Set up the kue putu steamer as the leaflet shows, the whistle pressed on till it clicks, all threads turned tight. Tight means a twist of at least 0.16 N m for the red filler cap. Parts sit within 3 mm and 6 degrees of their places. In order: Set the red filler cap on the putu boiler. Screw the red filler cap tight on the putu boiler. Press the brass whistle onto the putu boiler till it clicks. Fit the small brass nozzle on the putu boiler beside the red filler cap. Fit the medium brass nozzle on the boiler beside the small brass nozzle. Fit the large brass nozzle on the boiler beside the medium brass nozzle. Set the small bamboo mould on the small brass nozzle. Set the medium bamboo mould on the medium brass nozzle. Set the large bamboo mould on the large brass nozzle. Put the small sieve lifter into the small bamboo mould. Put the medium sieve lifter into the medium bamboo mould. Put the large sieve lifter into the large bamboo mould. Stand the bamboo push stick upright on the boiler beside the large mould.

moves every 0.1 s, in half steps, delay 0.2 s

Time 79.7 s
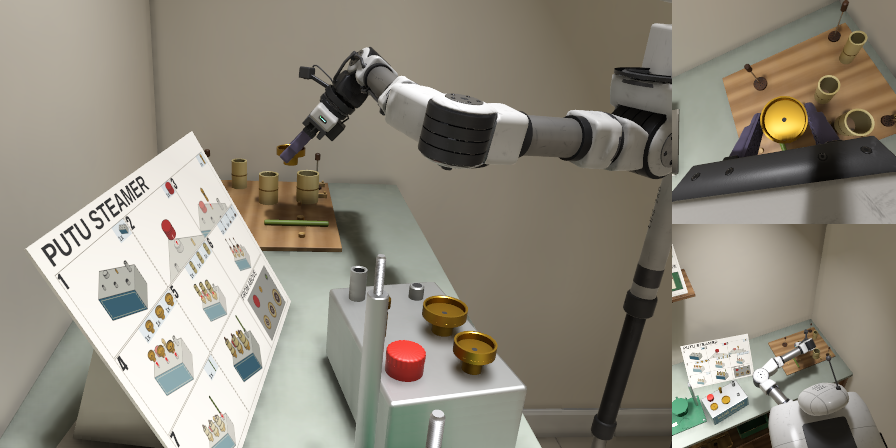C522 R483581539436576505508500600057e548544447

R530484390498478499500e549482428
R530486390500478500500
R530486390500478500500
R530488390500478500500
R532490391500478500500
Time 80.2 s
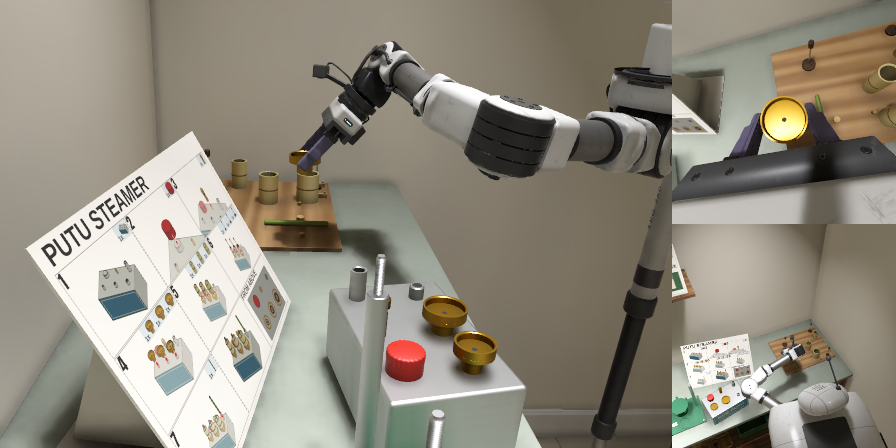C522 R491577509436576492488500599057e562541428

R533490389498478499500
R533490389498478499500
R533492389500478500500
R534494392500480500500
R534494392500480500500
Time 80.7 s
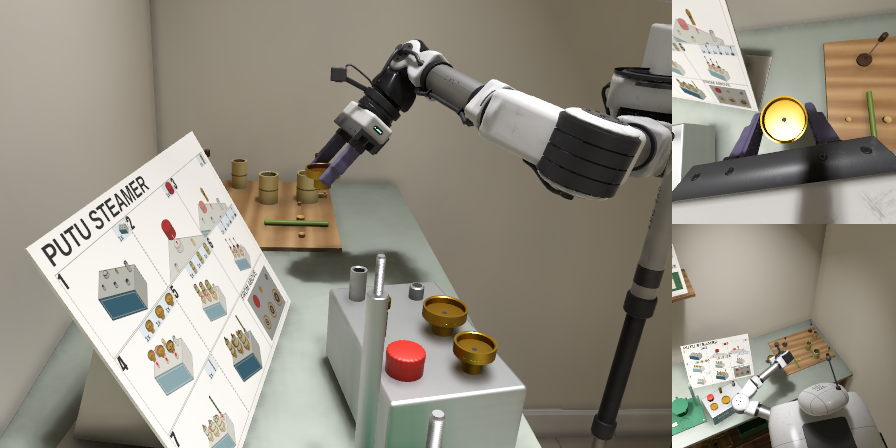C522 R500574479439576479468500595057e582542412

R534496392500478500500
R536498393498478499500
R537500393498480499500
R536504395500484500500
R538508401500488500500
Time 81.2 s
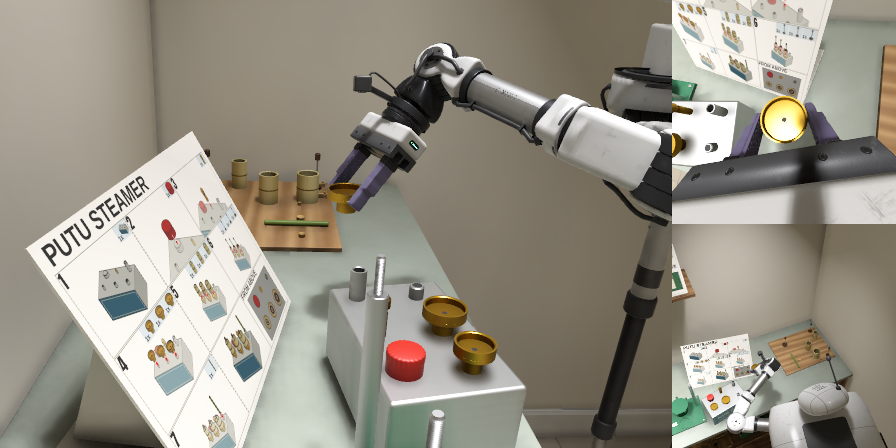C522 R510573450444576468450500587057e604544402

R538512410500490500500
R533516434
R524516461
R511510483
hold
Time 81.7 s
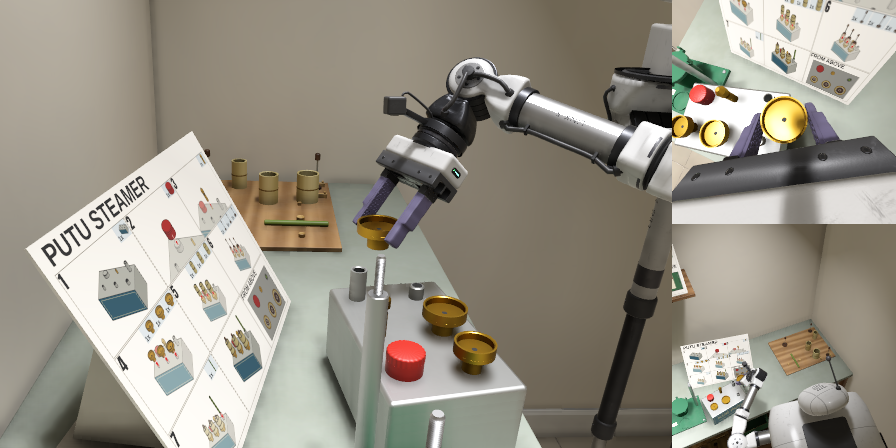C522 R520577427447576463443500582057e624550398

hold
hold
R516500490
R534502481
R544506475
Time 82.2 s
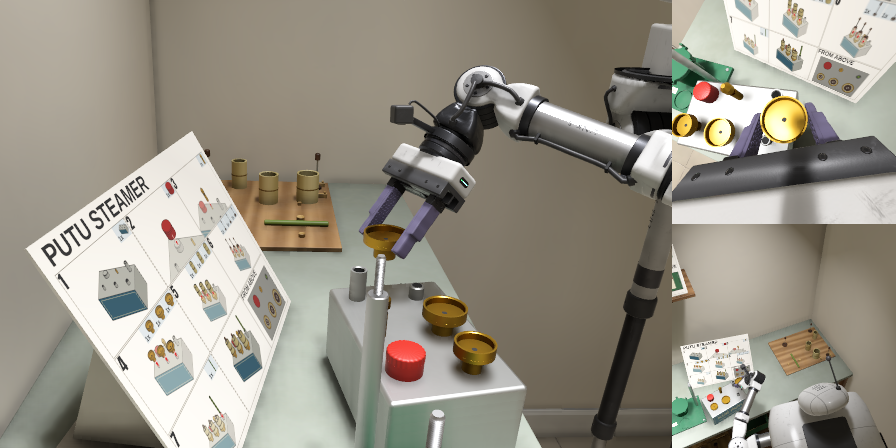C522 R522578425447576463443500582057e626550398

R542512474498500499500
R529518481
R519524489
R509524496
R504520497
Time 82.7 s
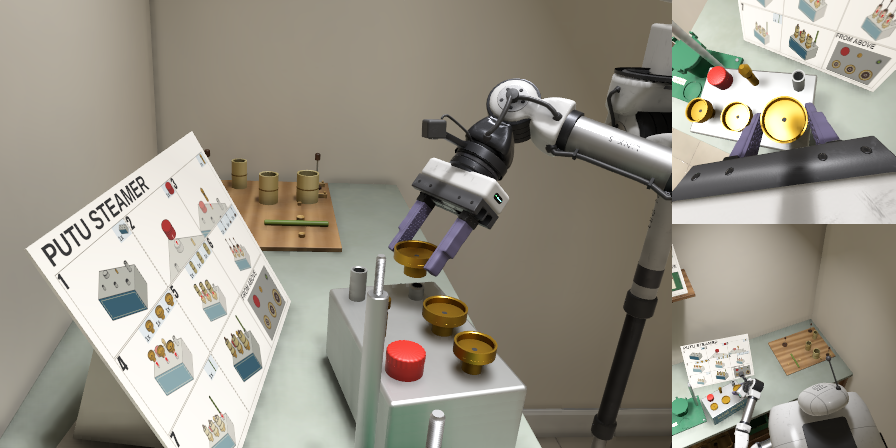C522 R531582420447576463443501582057e639554398

R502520501
R502520501
R500520500
R500516500
R500508500
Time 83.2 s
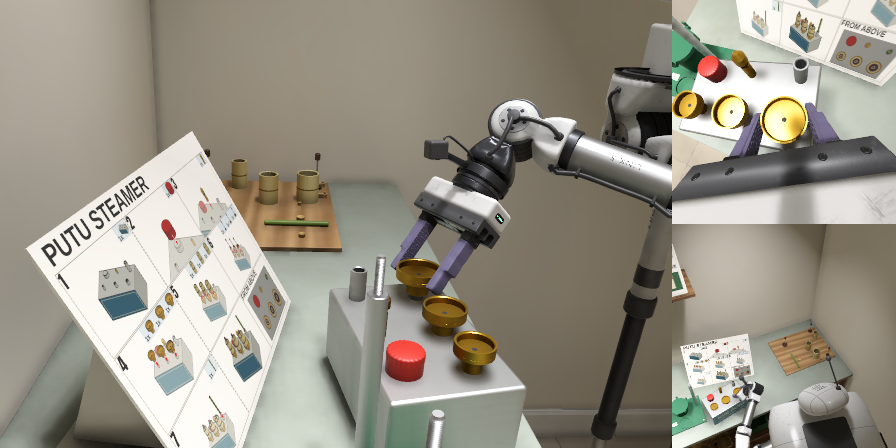C522 R531587420447576463443500582057e640558399

hold
hold
R500502500500500500511
hold
hold
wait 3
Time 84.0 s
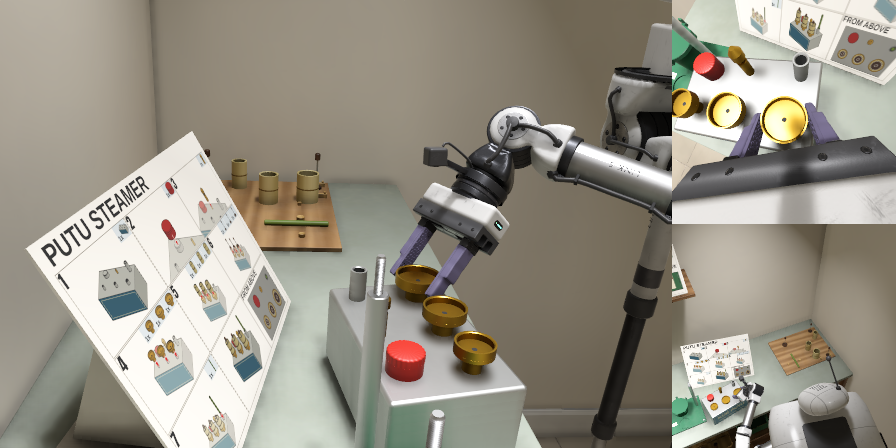C522 R531588420447576463443500582060e640559399

R505490503
R513474509
R513460524500500500494
R504452547
R488456570500502500494
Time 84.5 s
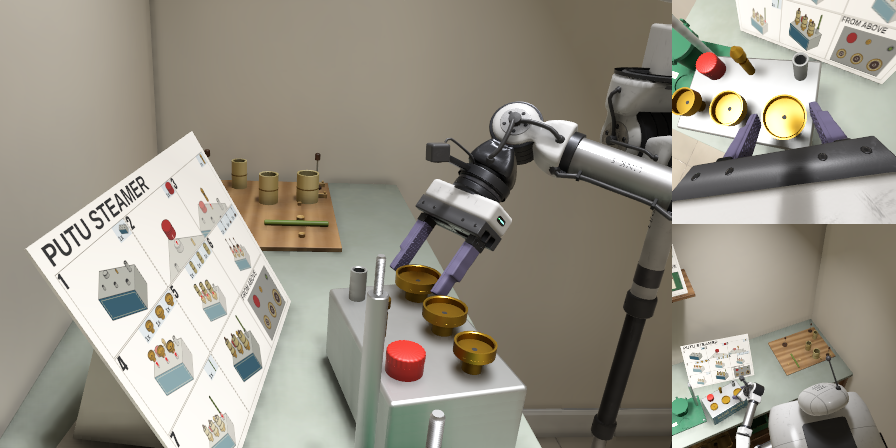C522 R533585421447576463443500582068e640556399

R474468588499504502494
R464480598498506504500
R461488601496508503500
R458492602496510503500
R455496603497512505495
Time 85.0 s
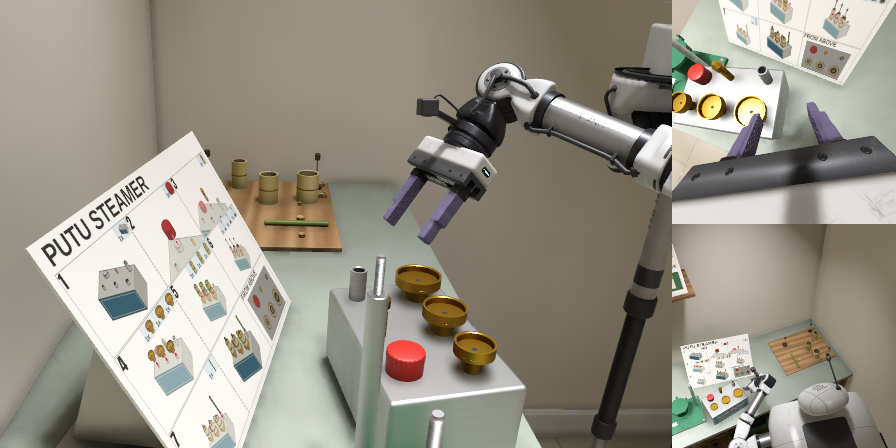C522 R527576443444575464446500584062e616547399

R455498603499512506500
R456500601497512505500
R456500601497512505500
R455502600496512507500
R455502600498514508500
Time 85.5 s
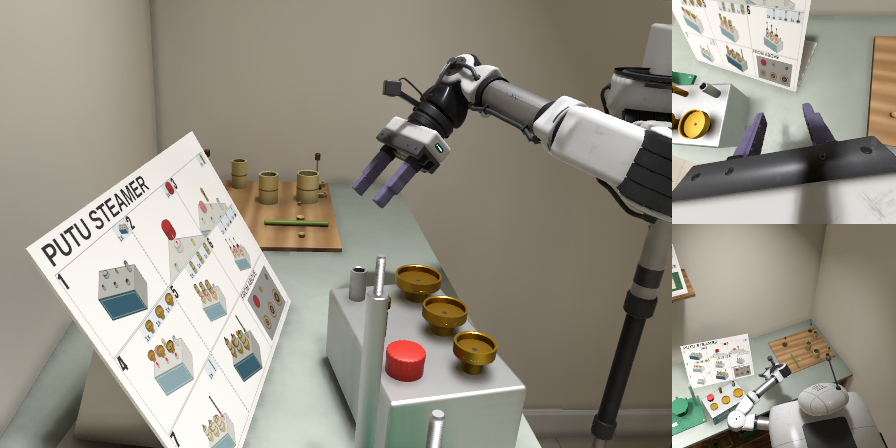C522 R515575471437571468455501589051e586541409

R454504602499514506500
R454504602499512506500
R454506602499512506500
R453508599499512506500
R453506599499514506500
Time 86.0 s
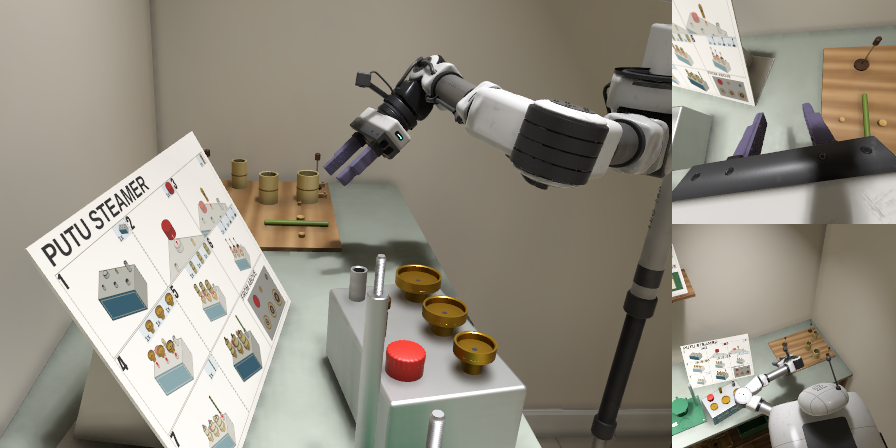C522 R502576498430567474465500594051e562540428

R455508600499514506500
R453510599498512508500
R453510599498512508500
R453510599499514506500
R453510599499514506500e468504578
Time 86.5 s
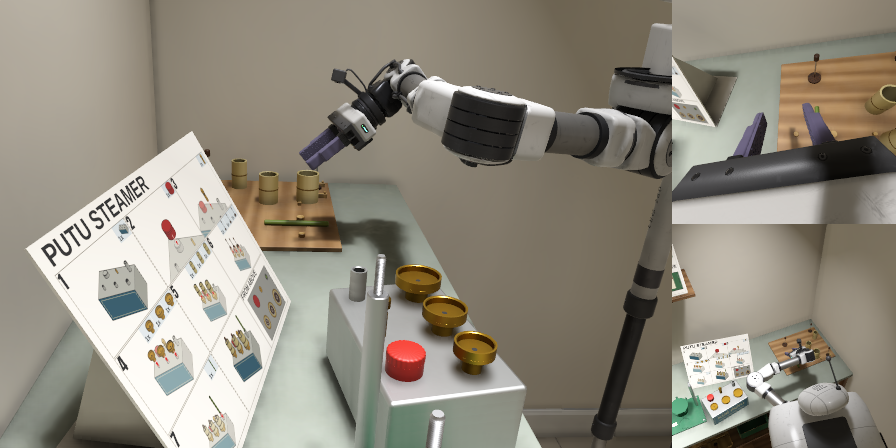C522 R489579526424562481476500597051e548540450

R451512598499512506500e472504578
R451512598501512507500
R451516598501512507500
R451516598501514507500
R451516598501514507500
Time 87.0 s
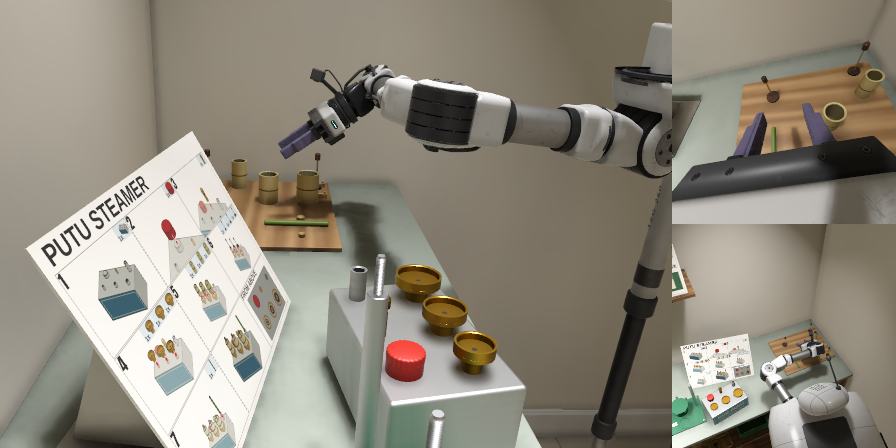C522 R476582553419557489487500599051e540543473

R450518596501512507500
R448522595499512506500
R448524590500510504500
R451528585503506504500
R458530566
